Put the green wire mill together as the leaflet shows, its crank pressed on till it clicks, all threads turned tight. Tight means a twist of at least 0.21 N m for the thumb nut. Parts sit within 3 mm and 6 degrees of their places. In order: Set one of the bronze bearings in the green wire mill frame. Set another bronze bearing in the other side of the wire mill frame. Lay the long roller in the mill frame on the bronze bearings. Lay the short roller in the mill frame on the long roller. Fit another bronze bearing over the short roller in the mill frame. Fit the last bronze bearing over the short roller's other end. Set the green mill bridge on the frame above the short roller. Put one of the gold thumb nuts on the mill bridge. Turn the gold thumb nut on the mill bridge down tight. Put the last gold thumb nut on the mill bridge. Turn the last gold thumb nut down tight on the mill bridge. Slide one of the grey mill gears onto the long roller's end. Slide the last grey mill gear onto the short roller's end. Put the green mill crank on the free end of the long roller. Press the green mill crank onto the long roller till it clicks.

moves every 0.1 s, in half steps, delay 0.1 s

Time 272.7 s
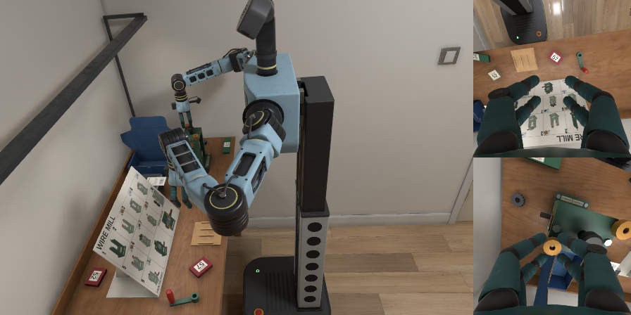C536 R417720627500600500533500406015t519484631i519516631m481516631r481484631e491647635 L442688455500600500481500402037t519527631i519474631m481474631r481526631e481639390

R503502500501356501500e494494500
R503506500501364501500t500505500i500494500m500495500r500505500
R503510500499404501500
R501512499500456500500t500502499i500498499m500498499r500501499
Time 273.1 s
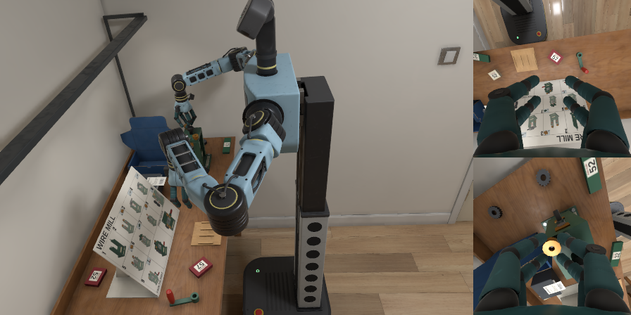C536 R417720627500600500591500459011t519486632i519514631m481514632r481486631e491646635 L442688455500600500481500402037t519527631i519474631m481474631r481526631e481639390

R501512499500528500500t500506497i500491496m500490496r500509496
R503506500500586500500t500501500i500499500m500498500r500503500
R503502500500624500500t500504499i500494498m500494498r500506498
R503500500500640500500t500509496i500487494m500486493r500513494
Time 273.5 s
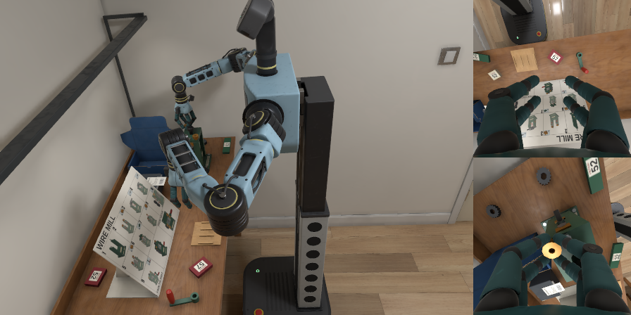C536 R417722627500600500578500437003t519490631i519509630m481510631r481490630e491647634 L442688455500600500481500402037t519527631i519474631m481474631r481526631e481639390

R503500500500642500500t500516492i500477487m500475486r500523488
R503500500500644500500t500514493i500480489m500478488r500520489
R503498500500644500500t499511495i500483491m500481490r500517491
R504498501500644500500t499508497i500485493m500484492r500515493
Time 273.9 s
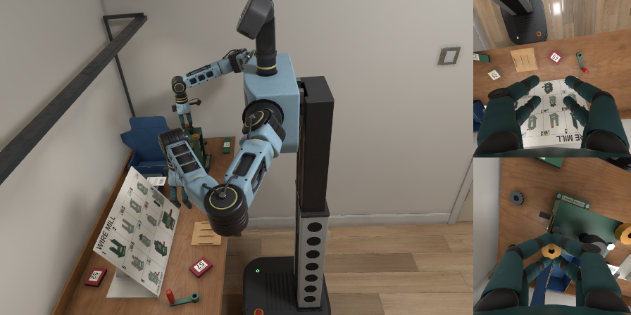C536 R417722627500600500516500401000t520496628i519504628m481507629r481493629e491647634 L442688455500600500481500402037t519527631i519474631m481474631r481526631e481639390

R504496501500644500500t499504499i500490495m500487494r500512495e497498500
R504496501500644500500t499502500i500493497m500491496r500509497
R504498501500644500500t499500500i500496498m500493497r500506498
R504498501500644500500t499499500i500498499m500496498r500504498
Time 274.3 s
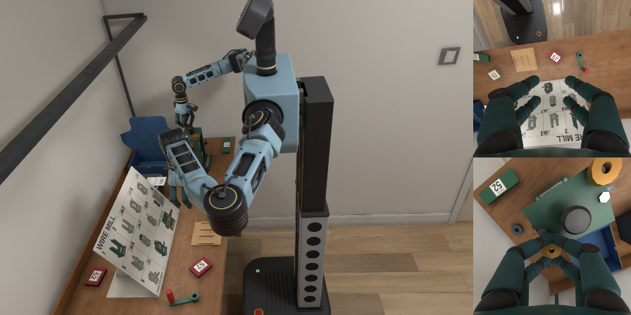C536 R417722627500600500438500422000t520496629i519505629m481507630r481493630e491647634 L442688455500600500481500402037t519527631i519474631m481474631r481526631e481639390

R504498501499644499500t499498501i500499500m500497499r500503499
R504498501499644499500t499497501i500500501m500498499r500501499
R504498501499644499500i500501500r500501500
R506500500500642500500t499497501i500501500m500499500r500500501
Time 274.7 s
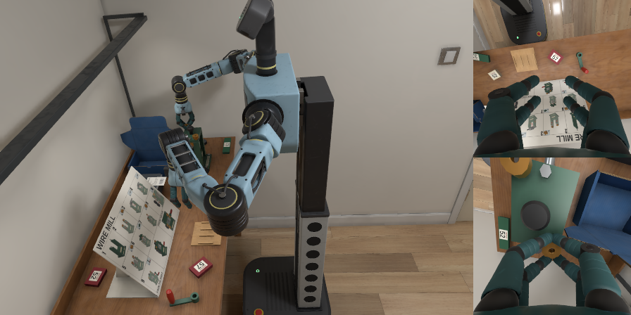C536 R417722627500600500400500493000t520494629i519506630m481509630r481492630e491648634 L442688455500600500481500402037t519527631i519474631m481474631r481526631e481639390

R506498500500642500500
R506498500500644500500r500499500e500500500
R506500500500644500500i500501501r500499500
R506500500500644500500
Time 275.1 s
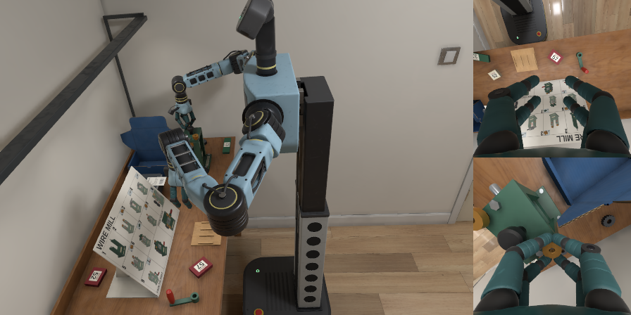C536 R417722627500600500428500569000t520494629i519507630m481510631r481492630e492649634 L442688455500600500481500402037t519527631i519474631m481474631r481526631e481639390

R504498498500644500500
R504498498500644500500
R504500498500644500500t499498501m500499500
R504500498500644500500r500499500
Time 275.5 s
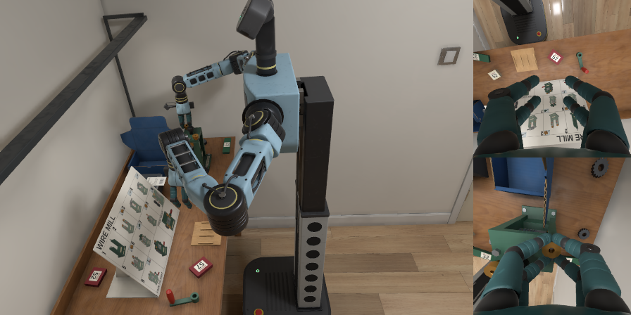C536 R417722627500600500503500600000t520493630i519507630m481509631r481491630e492649634 L442688455500600500481500402037t519527631i519474631m481474631r481526631e481639390

R504500498500644500500t499497501i500503500m500501500r500498500e499502499
R504498498500636500500t499494501i500506501m500504500r500496501
R503498497500596500500t499492501i500508501m500506500r500494501
R503498497500552500500t499492501i500508501m500506500r500494501
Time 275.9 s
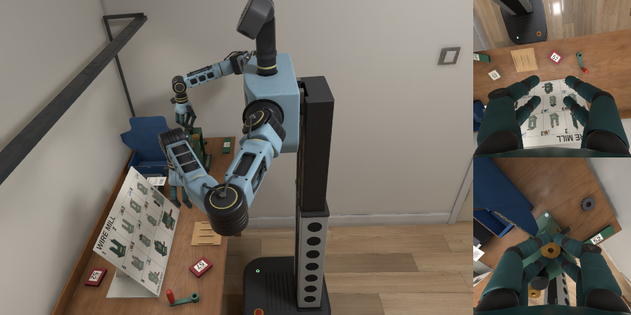C536 R418722627500600500578500562005t519489630i519511631m481512631r481490630e492650634 L442688455500600500481500402037t519527631i519474631m481474631r481526631e481639390

Rt499493501r500493501
Rt499495501m500502500r500492501
Rt499496501i500501500r500492501
Rr500496501
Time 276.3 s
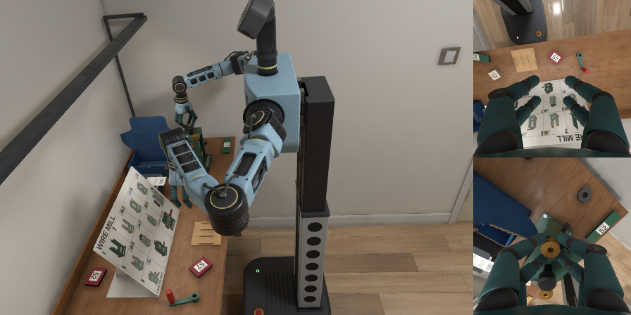C536 R417722627500600500583500556016t519483631i519516631m481516631r481484631e492650634 L442688455500600500481500402037t519527631i519474631m481474631r481526631e481639390

Rt500501500r500501500
Rt500502500
hold
hold
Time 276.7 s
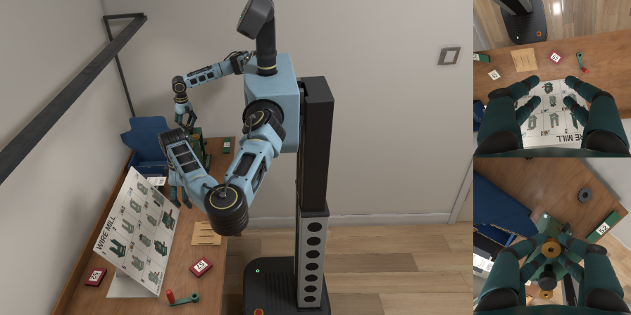C536 R417722627500600500583500556016t518483631i519516631m481516631r481483631e492650634 L442688455500600500481500402037t519527631i519474631m481474631r481526631e481639390

Rr500501500
hold
R503498500
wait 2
R503492500
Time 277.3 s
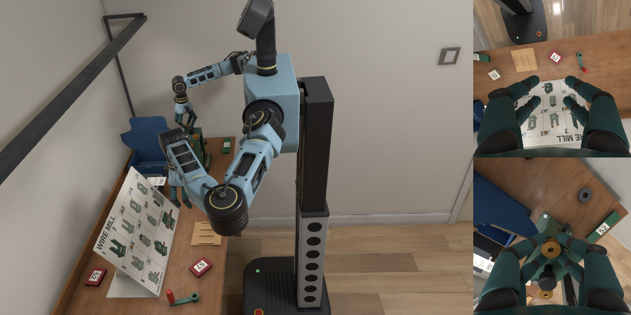C536 R417722627500600500583500556016t518484631i519516631m481516631r481484631e492650634 L442688455500600500481500402037t519527631i519474631m481474631r481526631e481639390

R503484500500492500500
R501482499500454500500
R501484499500410500500
R501490499500376500500
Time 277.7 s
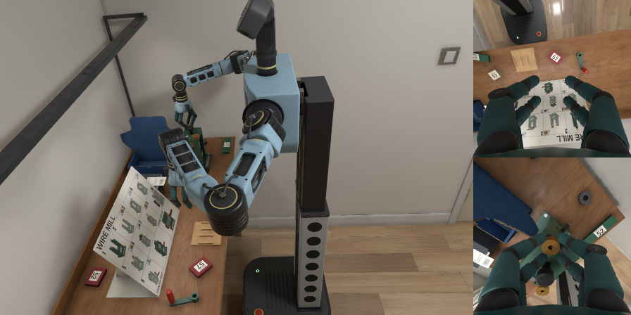C536 R417720627500600500575500566016t518484631i519516631m481516631r481484631e492649634 L442688455500600500481500402037t519527631i519474631m481474631r481526631e481639390

R503496500500362500500
R503500500500358500500
R503502500500356500500
R503502500499356501500
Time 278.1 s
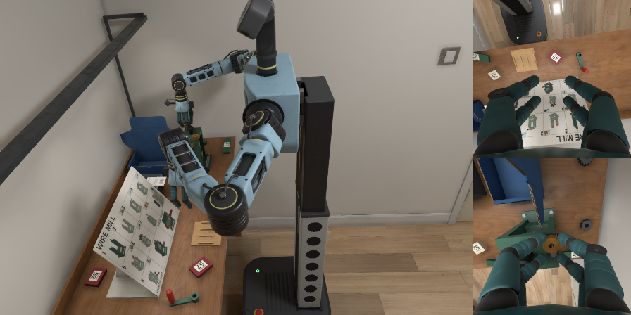C536 R417719627500600500495500600016t518484631i519516631m481516631r481484631e492648634 L442688455500600500481500402037t519527631i519474631m481474631r481526631e481639390

R501500499499356501500
R501500499499358501500
R501498499500358500500e494492500
R503498500500356500500
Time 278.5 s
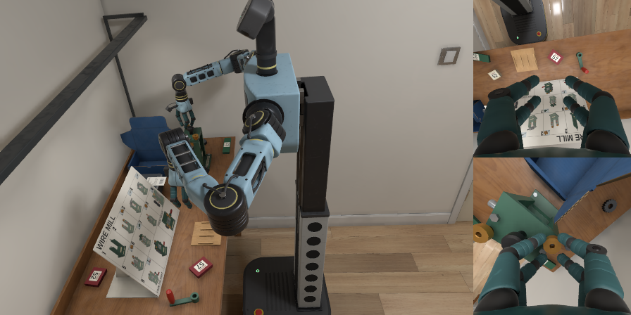C536 R417720627500600500430500572016t518484631i519516631m481516631r481484631e492648634 L442688455500600500481500402037t519527631i519474631m481474631r481526631e481639390

R503498500500356500500
R503500500500356500500
R501498499500356500500
R501498499500356500500
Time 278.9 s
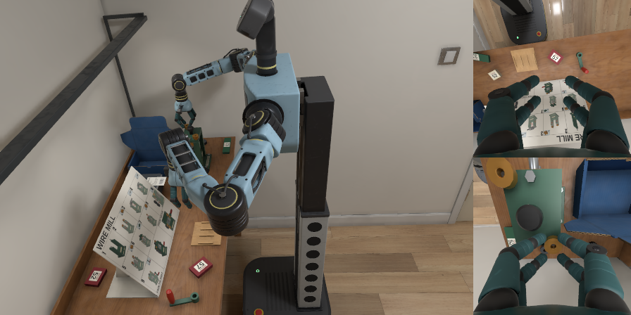C536 R418720627500600500400500496016t518484631i519516631m481516631r481484631e492647635 L442688455500600500481500402037t519527631i519474631m481474631r481526631e481639390

R501498499500356500500
R501500499500358500500
R504500498500358500500
R504498498500358500500
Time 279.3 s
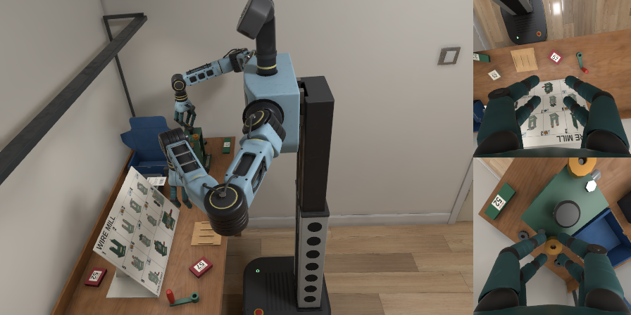C536 R417720627501600500444500417016t518484631i519516631m481516631r481484631e491647635 L442688455500600500481500402037t519527631i519474631m481474631r481526631e481639390

R503498500499356501500
R501496499499356501500
R501496499500356500500
R501496499501356501500
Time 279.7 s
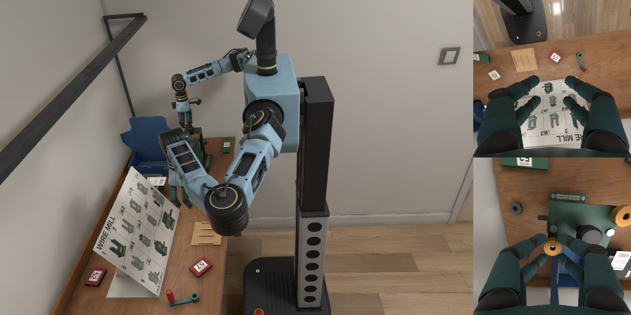C536 R417720627500600499513499401016t518484631i519516631m481516631r481484631e492647635 L442688455500600500481500402037t519527631i519474631m481474631r481526631e481639390

R501498499501356501500
R503502500500356500500e494494500
R503508500500364500500t500506500i500495500m500495500r500505500
R503512500500404500500
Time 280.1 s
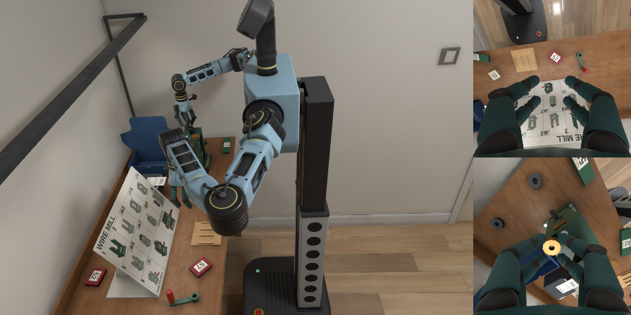C536 R417720627501600500582500443016t518484631i519516631m481516631r481484631e491646635 L442688455500600500481500402037t519527631i519474631m481474631r481526631e481639390

R503514500500456500500i500495500
R504510498500526500500t500504498i500494497m500495498r500507497
R504506498500582500500t500507496i500489494m500489495r500513494
R503502500500620500500t500507496i500489494m500488494r500514494
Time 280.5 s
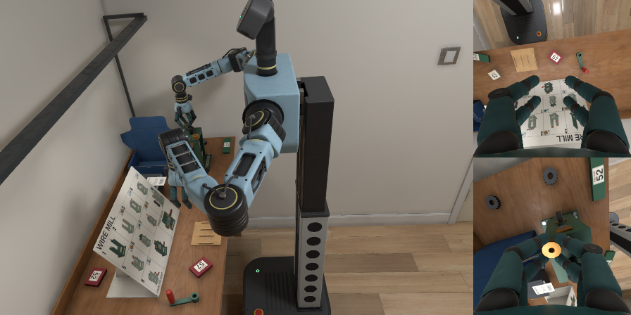C536 R417722627501600500592500461003t518490631i519510630m481511631r481488631e491646635 L442688455500600500481500402037t519527631i519474631m481474631r481526631e481639390

R503500500500634500500t500506496i500490495m500488494r500513494
R504498501500638500500t500510495i500485492m500483491r500518491
R504498501500638500500t500512493i500481489m500479488r500522487
R504498501500638500500t500514493i500478487m500477486r500524485
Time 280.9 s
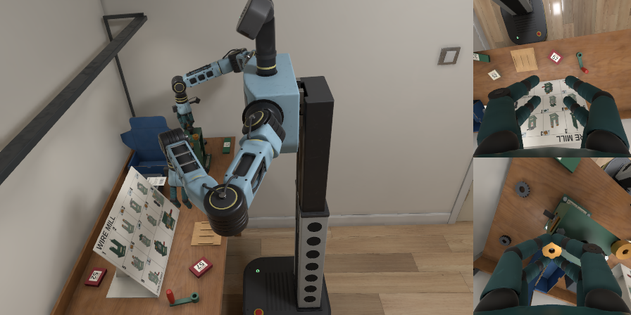C536 R417722627500600500531500405000t519493628i519506628m481508629r481492629e491647634 L442688455500600500481500402037t519527631i519474631m481474631r481526631e481639390

R504498501500640500500t500513493m500477486r500524485
R504498501501640499500i500478486m500477486
R504496501501640499500e496500499
R504496501500638500500
